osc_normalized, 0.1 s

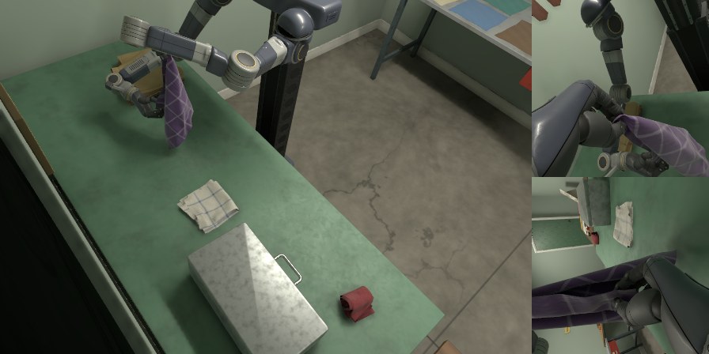R 466 -44 979, -66 66 35, 37 70 -61, 0, tips 16 47 121, 22 56 125, 4 57 125, -12 53 122, -27 54 109. L 460 17 1238, -13 -15 -98, 78 59 -20, 0, tips 12 -48 121, 20 -55 125, 4 -56 125, -13 -50 122, -27 -53 109. Base. Camera 946 981 2041, -44 -40 -80, -76 64 10

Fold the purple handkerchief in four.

[0.017, -0.049, 0.029, -0.038, -0.058, -0.035, 1.00, 0.000, 0.000, 0.000, 0.000, 0.000, 0.000, 0.000, 0.000, 0.000, 0.000, 0.000, 0.000, 0.000, 0.000, 0.000, 0.021, 0.014, -0.006, -0.042, 0.012, 0.025, 1.00, 0.000, 0.000, 0.000, 0.000, 0.000, 0.000, 0.000, 0.000, 0.000, 0.000, 0.000, 0.000, 0.000, 0.000, 0.000, 0.000, 0.000, 0.000]
